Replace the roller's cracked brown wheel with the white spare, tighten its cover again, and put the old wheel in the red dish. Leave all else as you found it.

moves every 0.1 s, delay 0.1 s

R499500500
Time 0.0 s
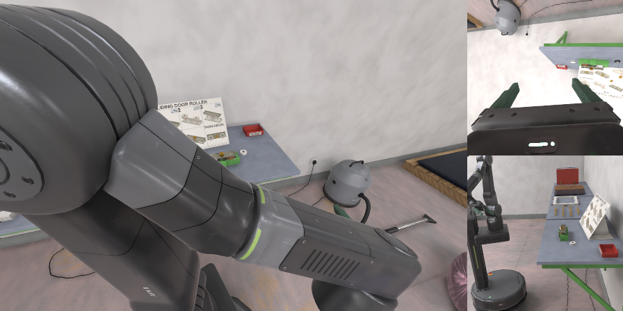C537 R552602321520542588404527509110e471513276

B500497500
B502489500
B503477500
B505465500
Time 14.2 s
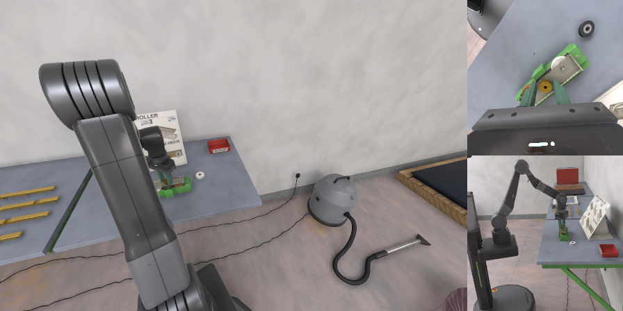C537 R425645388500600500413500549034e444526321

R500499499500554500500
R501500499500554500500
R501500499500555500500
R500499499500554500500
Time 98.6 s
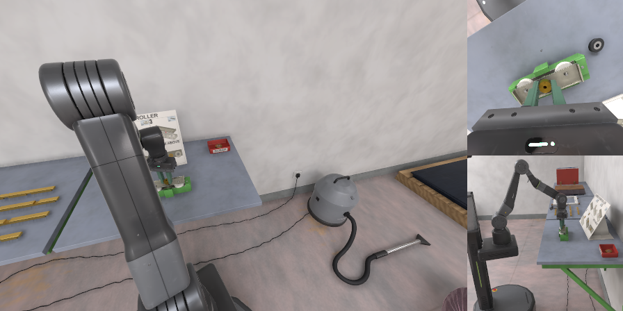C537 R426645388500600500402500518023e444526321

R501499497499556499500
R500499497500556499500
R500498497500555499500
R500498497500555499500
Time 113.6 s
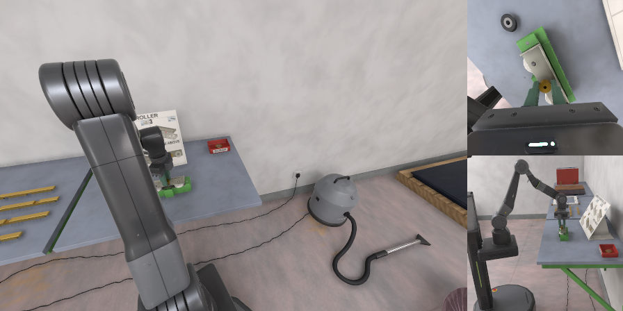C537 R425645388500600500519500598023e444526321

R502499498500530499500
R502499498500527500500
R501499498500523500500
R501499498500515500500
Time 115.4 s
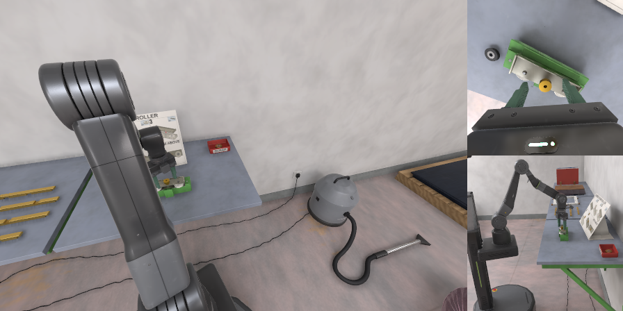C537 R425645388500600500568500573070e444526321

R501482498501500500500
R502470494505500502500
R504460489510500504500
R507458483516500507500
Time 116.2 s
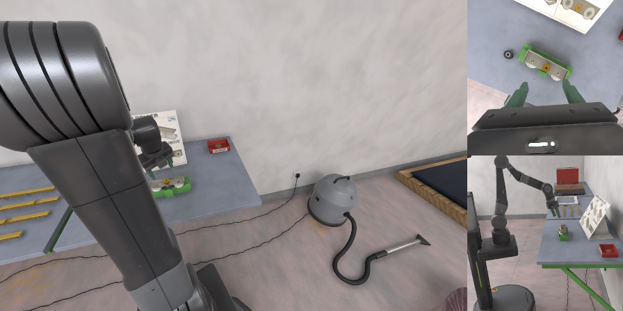C537 R428622381489596527569488571070e459514292

hold
R500500500
hold
hold
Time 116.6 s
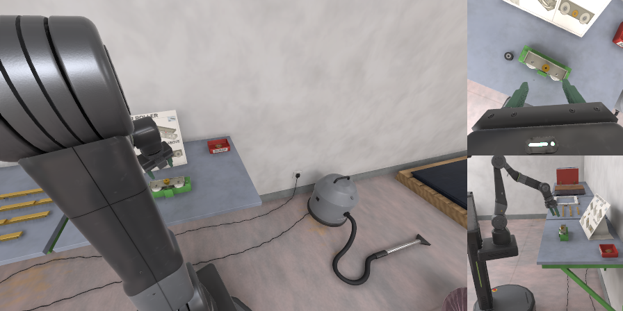C537 R429620379487594532569485571070e462513287

hold
R500500500
hold
hold
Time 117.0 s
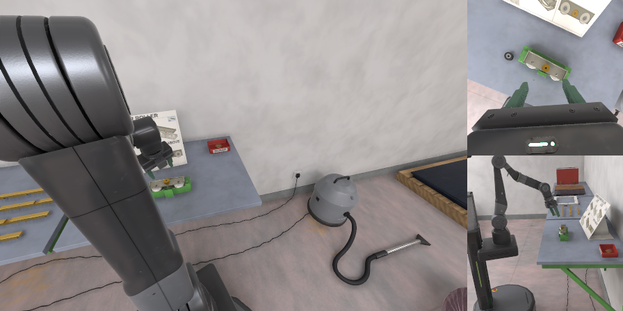C537 R429620379487594532569485571070e462513288

hold
hold
hold
hold
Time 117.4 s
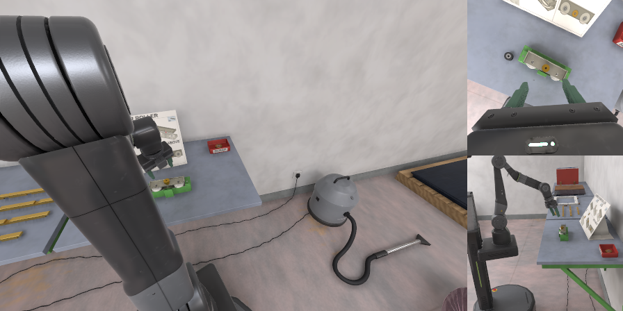C537 R429620379487594532569485571070e462513288

done
